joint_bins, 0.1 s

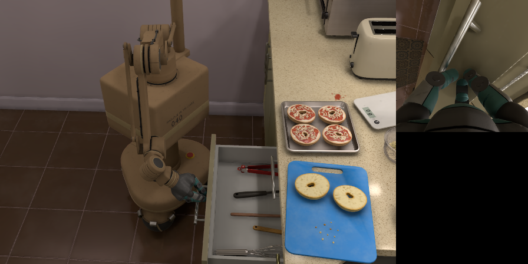R joints 50 69 161 50 87 -87, 517 -322 684, 62 45 -64, 53 37 77, 11, tips 0 -18 120, 13 7 122, -13 7 122. Torso joints 16. Camera 1292 -1218 2094, -48 56 -68, 77 63 -3

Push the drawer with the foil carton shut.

119 129 126 127 121 134 32 128 128 128 128 128 128 128 128 128 128
